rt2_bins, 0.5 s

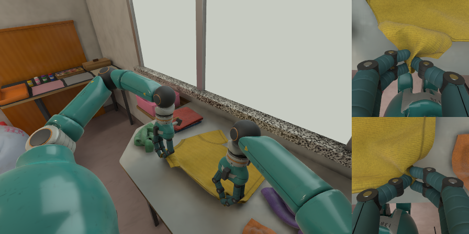R 454 -177 69, -23 2 -97, -1 -100 -1, 0, tips 0 -6 142, 12 7 145, -12 6 144. L 410 76 105, -16 0 -99, 0 -100 0, 0, tips 0 8 143, 12 -8 145, -12 -7 145. Base. Camera 166 -349 598, 50 66 -56, 77 -64 -8

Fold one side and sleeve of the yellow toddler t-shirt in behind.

0 140 128 133 129 150 129 255 128 128 128 128 128 128 128 128 128 155 128 137 127 148 128 255 128 128 128 128 128 128 128 128 128 128 128 128
